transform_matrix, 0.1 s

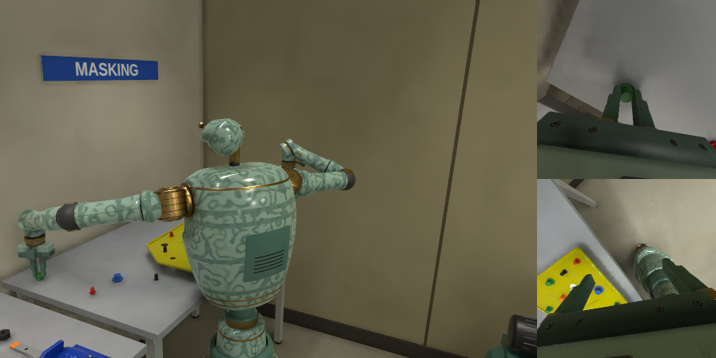R 284 -428 242, -1 0 -100, -98 -18 1, 110. L 491 589 27, -1 0 -100, -58 -81 1, 19. Base. Camera -1124 742 794, 77 -58 -26, -59 -80 3
right matrix: 0.178 -0.984 -0.013 0.284 -0.984 -0.178 -0.005 -0.428 0.003 0.014 -1.000 0.242; gripper: 0.110
left matrix: 0.813 -0.582 -0.005 0.491 -0.582 -0.813 -0.004 0.589 -0.002 0.006 -1.000 0.027; gripper: 0.019
base: 0.000 0.000 0.000

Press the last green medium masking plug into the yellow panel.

right matrix: 0.180 -0.984 -0.013 0.284 -0.984 -0.180 -0.004 -0.429 0.001 0.013 -1.000 0.242
left matrix: 0.813 -0.582 -0.005 0.490 -0.582 -0.813 -0.003 0.589 -0.002 0.005 -1.000 0.035; gripper: 0.000
